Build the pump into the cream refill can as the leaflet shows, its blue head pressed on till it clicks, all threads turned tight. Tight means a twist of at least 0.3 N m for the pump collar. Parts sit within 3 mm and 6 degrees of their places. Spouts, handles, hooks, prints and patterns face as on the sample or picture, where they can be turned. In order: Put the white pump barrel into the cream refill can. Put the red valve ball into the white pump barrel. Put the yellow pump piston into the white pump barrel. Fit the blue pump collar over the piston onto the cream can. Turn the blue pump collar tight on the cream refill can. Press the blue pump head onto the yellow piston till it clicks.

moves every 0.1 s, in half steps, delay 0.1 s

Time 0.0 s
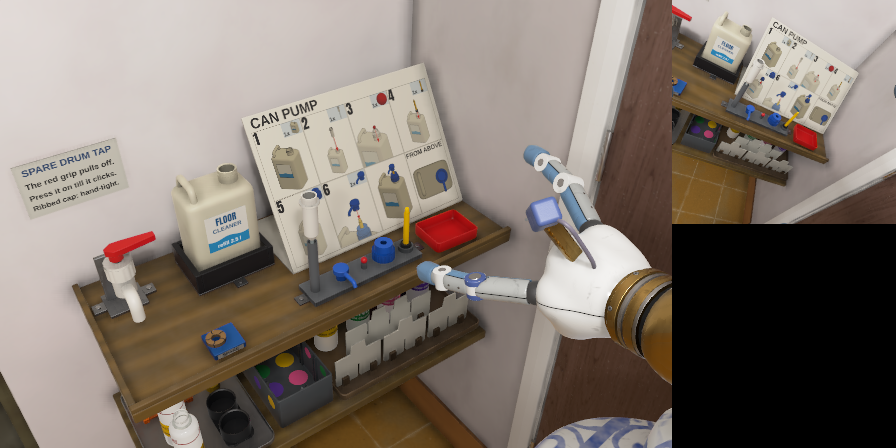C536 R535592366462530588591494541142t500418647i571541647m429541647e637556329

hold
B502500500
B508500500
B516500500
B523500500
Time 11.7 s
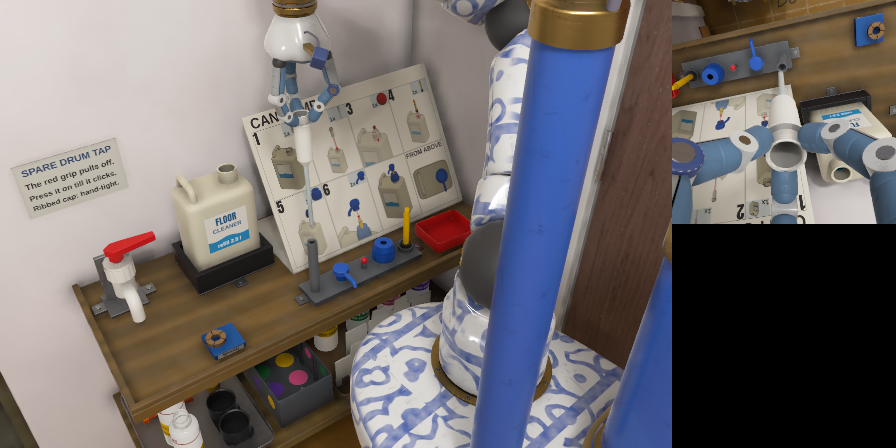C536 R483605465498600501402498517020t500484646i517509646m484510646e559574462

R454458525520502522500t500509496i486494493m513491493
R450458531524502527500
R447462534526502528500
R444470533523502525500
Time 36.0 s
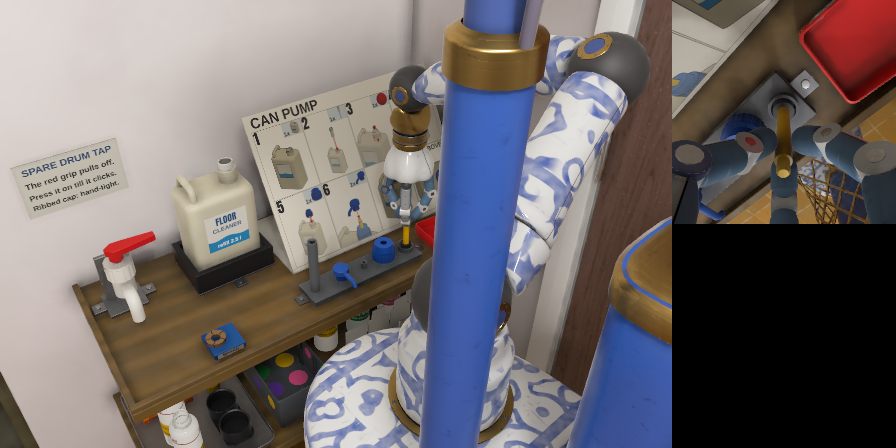C536 R529673492501600502574500433010t500487647i512507647m488507647e581582436

Rt500502499i497498499m503498499
Rt500506497i492495495m508495495
Rt500510494i487493491m513492491
Rt500511493i486492490m514492490
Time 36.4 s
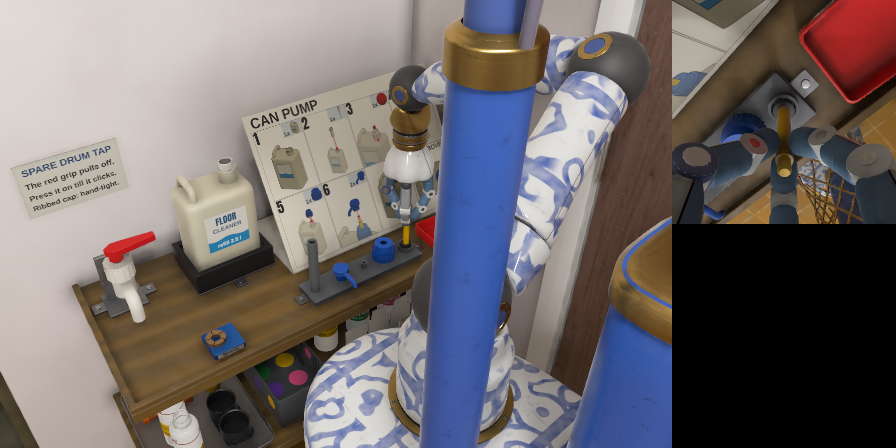C536 R529672492501600502574500433007t500488647i510506648m489506648e581582436

Rt500511494i487493492
hold
Rt500510495m513493492
hold
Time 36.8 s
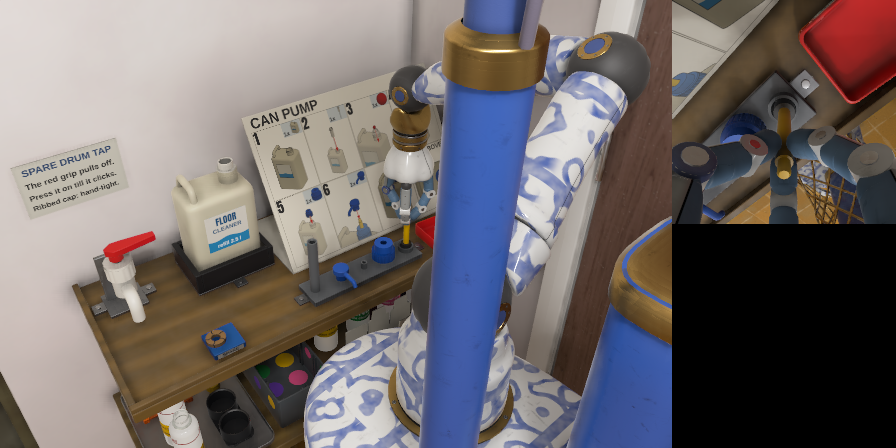C536 R529673492501600502574500433005t500489646i509505646m490505646e581582436

R500498500
R500486500
R498472501502500499500t500509496i489494494m511494494
R493452498507500502500t500507497i491495495m509495495
R488438496513500501500
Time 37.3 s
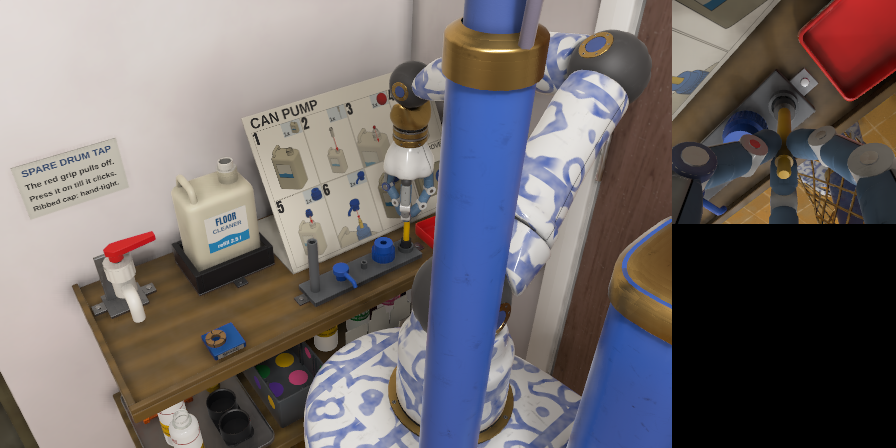C536 R529670492501600502574501433006t500489646i509505646m490505646e581581435

R474428495525500503500
R458428497532500505500
R449434496535500508500
R443438497536500509500
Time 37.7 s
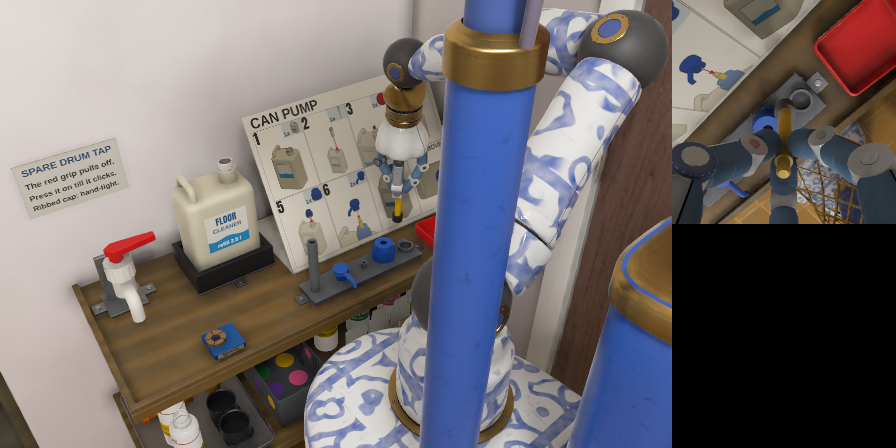C536 R523655492499598518574513434006t500489647i510505646m490506646e580571426

R435440498535500512500t500509495i489494493m511493493
R426440497531500514500t500508496i491495495m510494495
R418440498521500515500t500509495i489494493m511493493
R411440498513498516500t500508496i491495495m510494495
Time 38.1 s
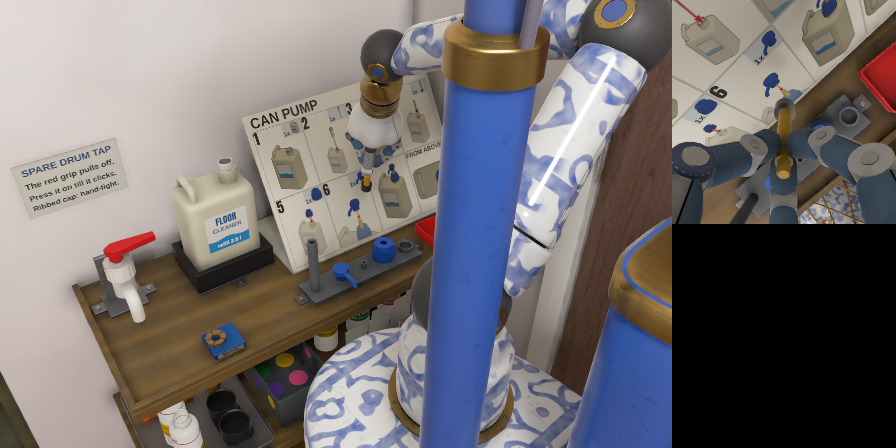C536 R511644492493591540573532439006t500489646i509505646m490505646e575562417

R408440502504498516500i490494494m511494494
R406442503496498512500t500509496i489494494
R403446504488498507500t500509495m512493492
R403452504479498502500t500508496i490494495m511493494
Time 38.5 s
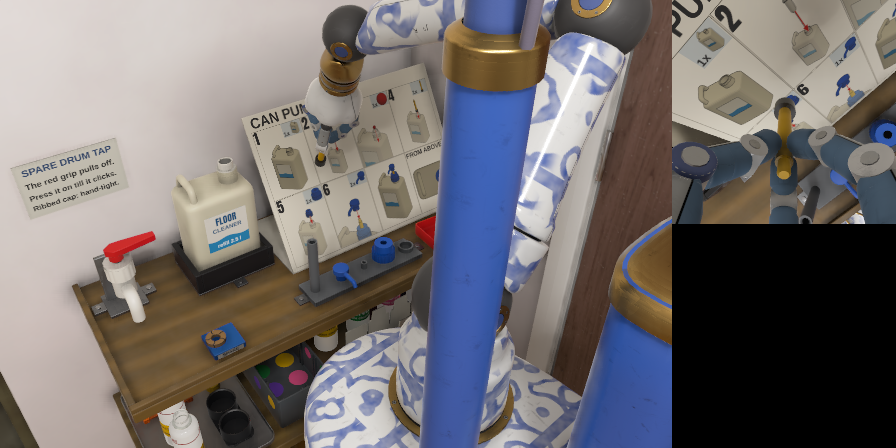C536 R492631492484587547569544442006t500489646i509505646m490506646e567558420

R406456503470498495500t500507496i491495495m509494494
R412462505468498489500m509494495
R416468505466500485500
R417472503468500485500
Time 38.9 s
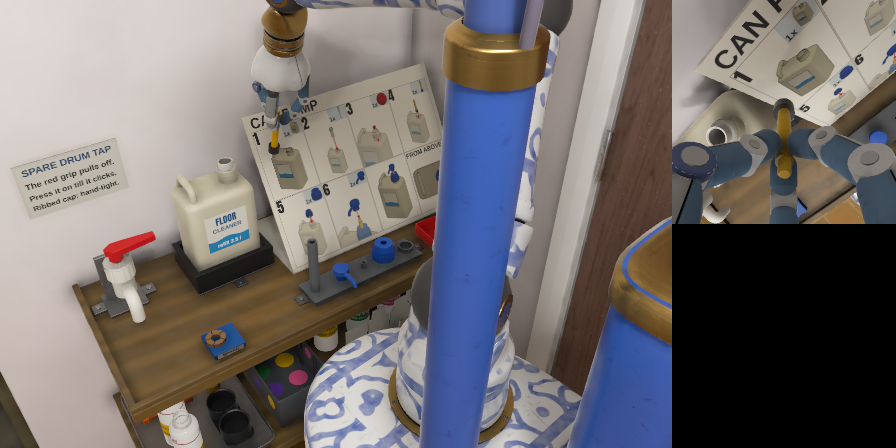C536 R470620493485595528570530435006t500489646i510506646m490505646e549560434

R417478503472500483500
R420486504476500484500t500509496i489494494m512494494
R436496502484500487500t500510495i488493492m513493492
R458502502493500492500i487493492m514492492
